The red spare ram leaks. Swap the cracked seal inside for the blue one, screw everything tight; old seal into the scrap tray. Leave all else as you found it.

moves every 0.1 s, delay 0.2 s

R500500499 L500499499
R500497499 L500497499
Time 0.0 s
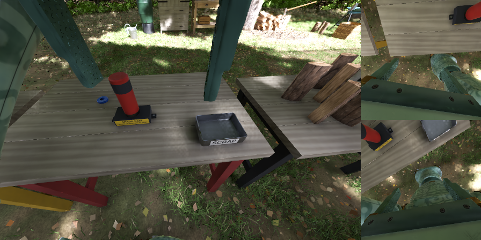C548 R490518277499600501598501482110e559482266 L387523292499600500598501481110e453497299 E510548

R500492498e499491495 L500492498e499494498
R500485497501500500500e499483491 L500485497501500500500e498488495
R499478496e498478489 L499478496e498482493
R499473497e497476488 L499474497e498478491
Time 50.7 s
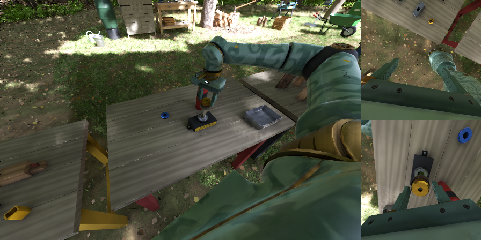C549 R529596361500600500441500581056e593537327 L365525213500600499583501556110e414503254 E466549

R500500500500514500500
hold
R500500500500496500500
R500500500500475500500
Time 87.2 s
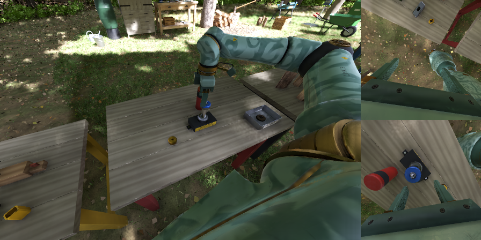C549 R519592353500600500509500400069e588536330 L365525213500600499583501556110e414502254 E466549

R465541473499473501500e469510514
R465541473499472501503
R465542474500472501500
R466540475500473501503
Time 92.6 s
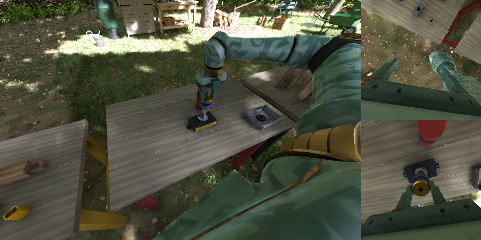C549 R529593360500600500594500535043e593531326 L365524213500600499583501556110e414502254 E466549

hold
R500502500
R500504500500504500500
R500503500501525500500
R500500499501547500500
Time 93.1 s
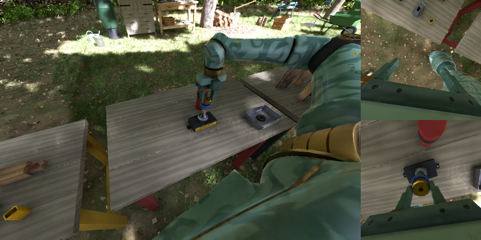C549 R529594360500600500594500535043e593531327 L365524213500600499583501556110e414502254 E466549

R500499499500558500500e500500500
R500499499500561500500
R500499499500561500500
R500499499500561499500
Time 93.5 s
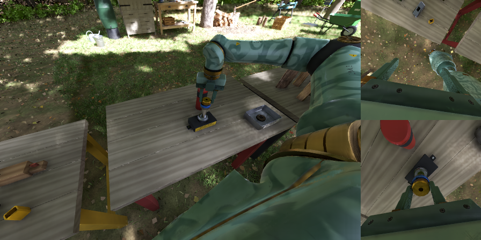C549 R529595361500600500591500459043e593533327 L365525213500600499583501556110e414503254 E466549

R500499499500561499500
R500499499500561500500
R500499500500561500500
R500499500500561500500
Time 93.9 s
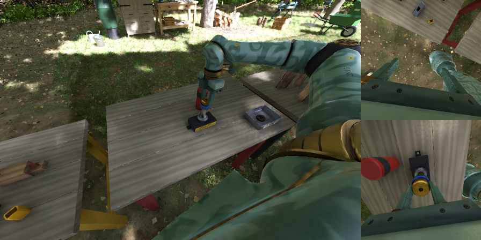C549 R529595360500600500537500407043e593534327 L365525213500600499583501556110e414503254 E466549

R499499500500561500500e499500501
R499499500500561500500
R500499500500561500500
R500499500501561500500
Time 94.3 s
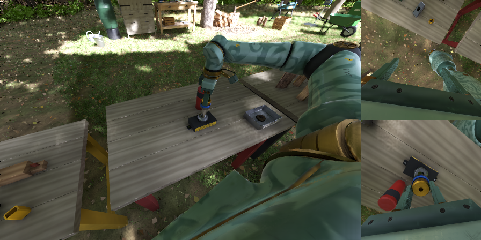C549 R529594360500600500442500419043e593535327 L365524213500600499583501556110e414502254 E466549

R500499500501561499500
R500499500500561499500
R500499500500561499500
R500499500500561499500e500500500
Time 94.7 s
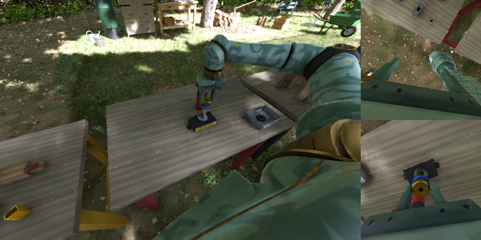C549 R529595360500600500402500483043e593537327 L365524213500600499583501556110e414502254 E466549

R500499500500561499500
R500499500500561499500
R500499500500561499500
R501499500500561499500
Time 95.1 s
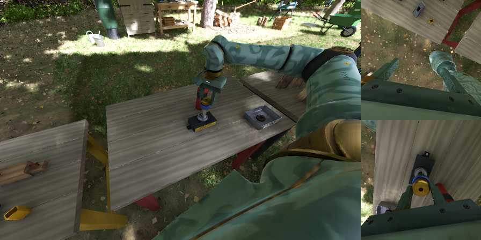C549 R529595360499600500424500565043e593538327 L365525213500600499583501556110e414503254 E466549

R501499500500561499500
R501499500500561499500e499500501
R501499500500561500500
R500499500500557500500
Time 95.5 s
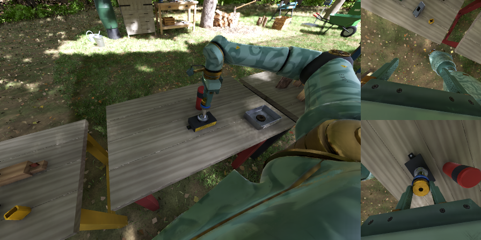C549 R529595360500600500502500600043e594540327 L365525213500600499583501556110e414503254 E466549

R501499500500536500500
R501499500500514500500
hold
hold
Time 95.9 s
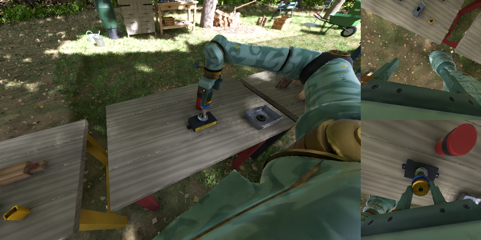C549 R529595360500600500563500578043e594540327 L365524213500600499583501556110e414502254 E466549

R501499500500500500513
hold
R500500499
hold
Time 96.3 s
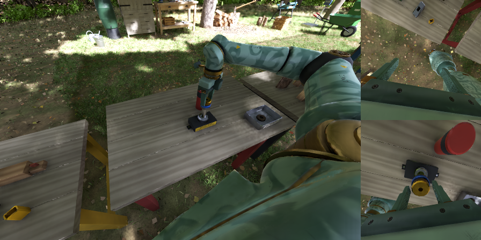C549 R529594360500600500563500577056e594540327 L365524213500600499583501556110e414502254 E466549

R500500499500495500500
R500499499500475500500
R500499499500453500500
R500500500500441500500
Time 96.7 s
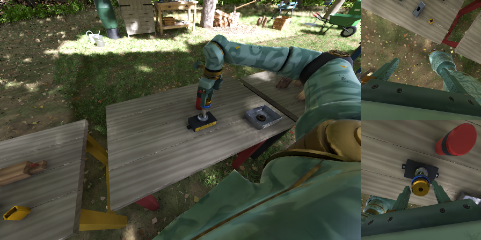C549 R529595360500600500558500581056e594540327 L365525213500600499583501556110e414502254 E466549

R500500500500439500500
R500499500500439500500e500494500
R500499499500439500500
R500499499500439500500
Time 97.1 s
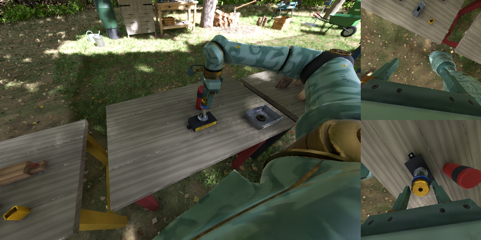C549 R529595360500600500479500598056e593539327 L365525213500600499583501556110e414502254 E466549

R501500499500439500500
R501500500500439500500
R500499500500439500500
R500499500499438500500
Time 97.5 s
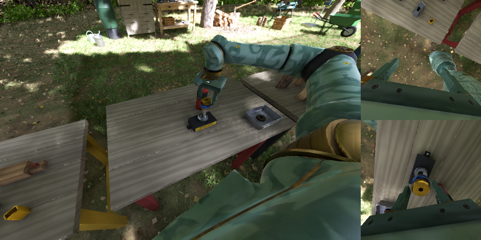C549 R529595360500600500411500545056e593538327 L365525213500600499583501556110e414502254 E466549

R500500500499438500500e500494500
R500500500500439501500
R500499499500439501500
R501499499500439500500
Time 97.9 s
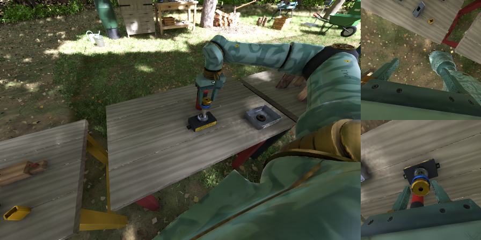C549 R529595360500600500409500459056e593536327 L365525213500600499583501556110e414502254 E466549

R500499500500439500500
R500500500500439500500
R500500499500439500500
R500499499499439500500e500494500
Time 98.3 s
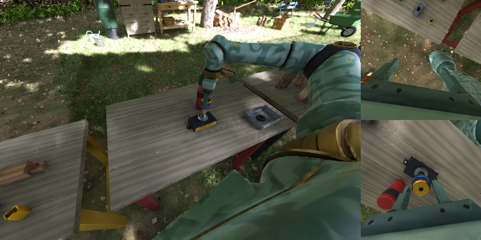C549 R529595360500600500474500403056e593535327 L365525213500600499583501556110e414503254 E466549

R500499500499439500500
R500499500500439501500
R500500499500443501474
R501500499500463500500
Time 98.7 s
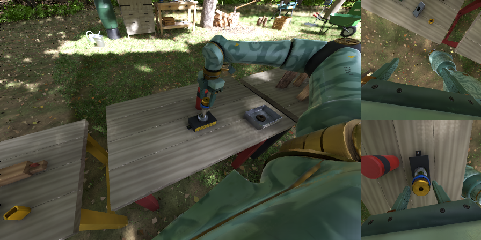C549 R529595361501600500559500419056e593534327 L365525213500600499583501556110e414502254 E466549

hold
hold
R500500500500504500500
R500500500500525500500
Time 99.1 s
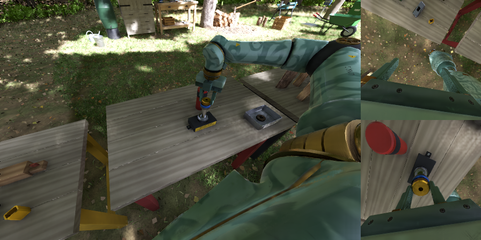C549 R529595360500600500587500452042e593533327 L365525213500600499583501556110e414502254 E466549

R500500500500548500500
R500500500500560500500e499500501
R501500500500561500500
R501500500500562499500
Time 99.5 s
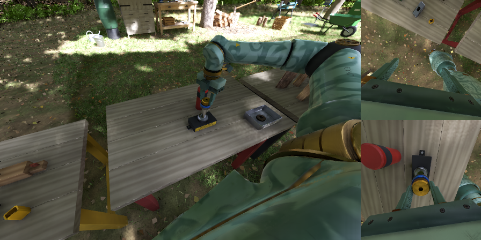C549 R529595360500600500547500412042e593534327 L365525213500600499583501556110e414502254 E466549

R501500500500562499500
R500500500500562500500
R501499500500562500500
R501499500500562500500
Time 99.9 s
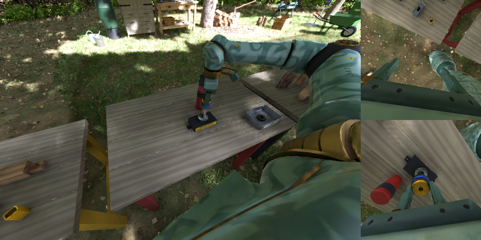C549 R529595360500600500471500404042e593534327 L365524213500600499583501556110e414502254 E466549

R501499500500562499500
R500499499500562499500e500500500
R500499499500562499500
R500499499500561499500
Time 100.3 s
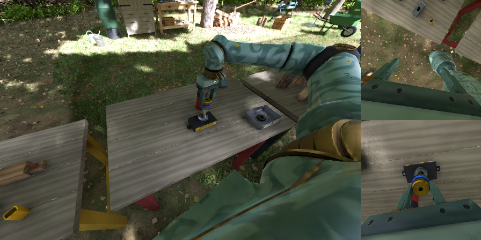C549 R529595360500600500404500474042e593537327 L365525213500600499583501556110e414502254 E466549

R500499499500561499500
R500499499500562499500
R500499499500562499500
R500499499500562499500e499500501
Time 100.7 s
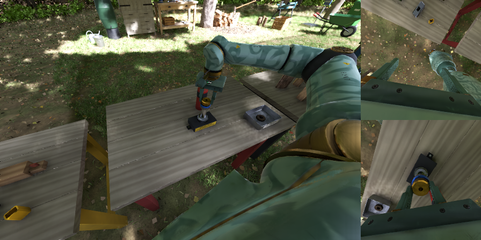C549 R529595360499600500413499549042e593538327 L365525213500600499583501556110e414503254 E466549

R500499500500562499500
R500499500500562499500
R500499500500562500500
R500499500500562500500
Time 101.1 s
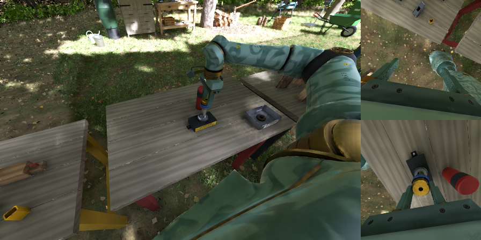C549 R529595360500600500495500600042e594539327 L365524213500600499583501556110e414502254 E466549

R500499500500558500500
R500499500500537500500
R500499500500514500500
hold
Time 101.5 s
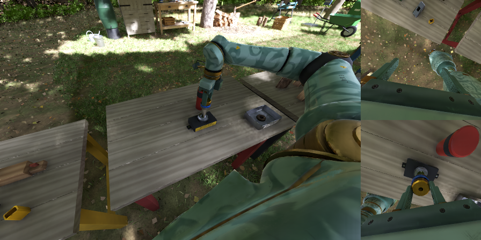C549 R529595360500600500563500578042e594540327 L365524213500600499583501556110e414502254 E466549

hold
R500499500500500500514
hold
hold
R500500500
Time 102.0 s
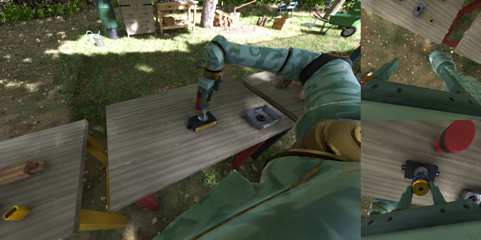C549 R529595360500600500567500574056e593540327 L365524213500600499583501556110e414502254 E466549

R500500500500496500500
R500500499500475500500
R500500499500452500500e500494500
R500499499500441500500
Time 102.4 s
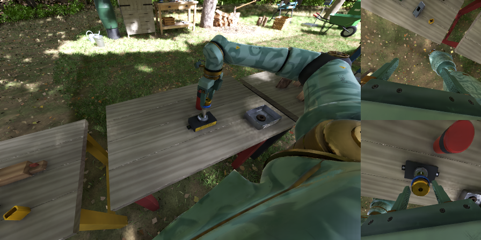C549 R529595360500600500563500578056e593540327 L365524213500600499583501556110e414502254 E466549

R500499500500439501500
R500500500500438500500
R501499500500438500500
R500499499500438500500
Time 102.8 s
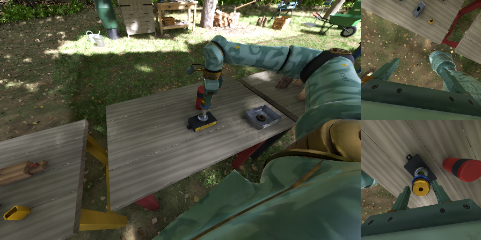C549 R529595360500600500484500599056e593539327 L365525213500600499583501556110e414502254 E466549

R500500499500438500500
R500500500500438500500
R500499500500438500500e500494500
R500499499499438500500
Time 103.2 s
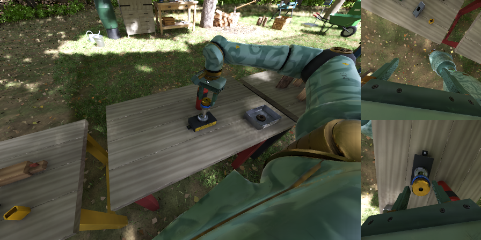C549 R529595360500600500418500558056e593538327 L365525213500600499583501556110e414502254 E466549

R500499499500439500500
R501500500500439501500
R501500500500438501500
R500499500500438500500
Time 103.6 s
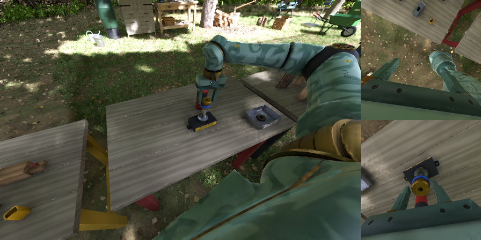C549 R529595360501600500404501472056e593536327 L365525213500600499583501556110e414502254 E466549

R500499499500438500500e498494501
R500499499500438500500
R500499500500439500500
R500500500499439500500
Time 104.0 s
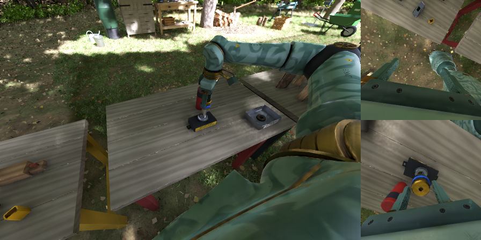C549 R529595360500600500462500408056e593535327 L365525213500600499583501556110e414502254 E466549

R500500500499438500500
R501500499500438500500
R501499499500442501474
R500499500500463500500
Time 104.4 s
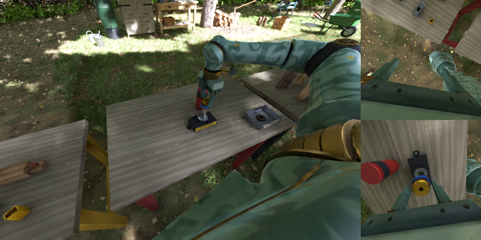C549 R529595360500600500548500412056e593534327 L365525213500600499583501556110e414502254 E466549

R500499500500486500500
hold
R500499500500505500500
R500499500500525500500e500498500
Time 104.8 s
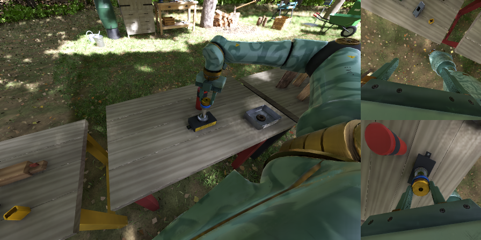C549 R529595360500600500587500451042e593534327 L365525213500600499583501556110e414502254 E466549

R500499500500548500500
R500499500500560500500
R500499500500562500500
R500499500500561499500
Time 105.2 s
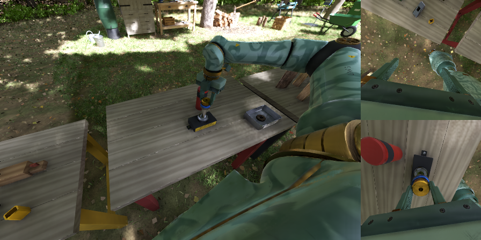C549 R529595360500600500556500417042e593534327 L365525213500600499583501556110e414503254 E466549

R500499500500561499500
R500499500500562500500e500500500
R500499500500562500500
R500499500500562500500
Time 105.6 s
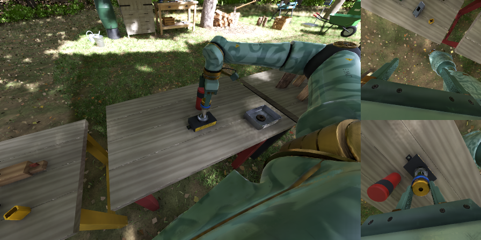C549 R529595360500600500482500402042e593535327 L365525213500600499583501556110e414503254 E466549

R500499500500562499500
R500499500500562499500
R500499500501562499500
R500499500501562499500
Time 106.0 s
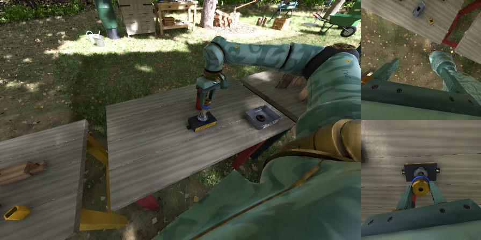C549 R529596360500600499407500463042e593537327 L365525213500600499583501556110e414503254 E466549

R500499500501562499500e499500501
R500499500501562499500
R500499500500562499500
R500499500500562499500
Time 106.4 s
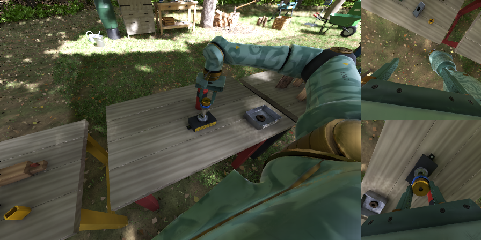C549 R529595360500600500408500540042e593538327 L365525213500600499583501556110e414503254 E466549

R500499500500562499500
R500499500500562499500
R500499500500562500500
R500499500500562500500e498500501
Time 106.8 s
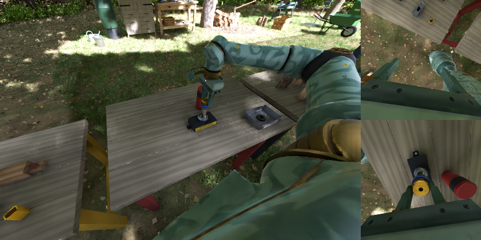C549 R529595360500600500485500599042e594539327 L365524213500600499583501556110e414502254 E466549

R500499500500558500500
R500499500500537500500
hold
R500499500500502500500
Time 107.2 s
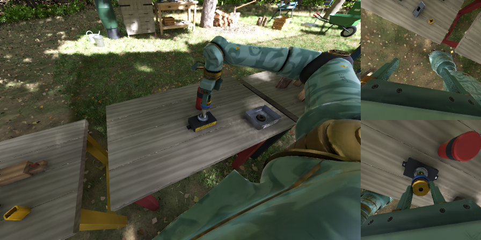C549 R529596360500600500558500581042e593540327 L365525213500600499583501556110e414502254 E466549

hold
R500499500500500500514
hold
hold
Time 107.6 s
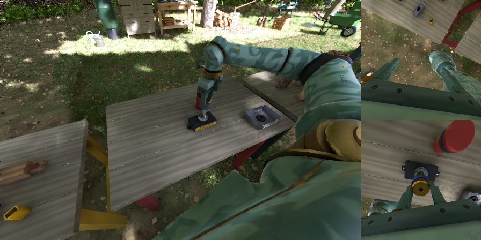C549 R529595360500600500568500573042e593540327 L365525213500600499583501556110e414502254 E466549

hold
R501500499500495500500
R500500499500474500500
R500499499500452500500
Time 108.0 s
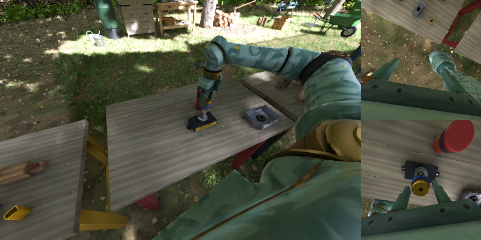C549 R529595360500600500567500574056e593540327 L365525213500600499583501556110e414502254 E466549

R500499500500441500500
R501500500500439500500
R500500500500438500500
R500499499500438500500e500494500
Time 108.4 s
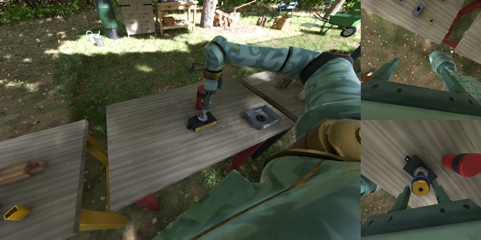C549 R529595360500600500495500600056e593539327 L365525213500600499583501556110e414502254 E466549

R500499499500438500500
R500499499500438500500
R500500500500438500500
R500500500500438500500
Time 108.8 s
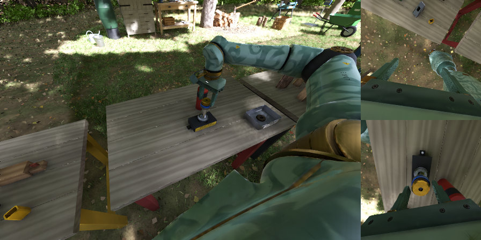C549 R529595360500600500426500567056e593538327 L365525213500600499583501556110e414502254 E466549

R501500500500439500500
R500499499499439500500
R500499499499438500500e500494500
R500499500500438500500
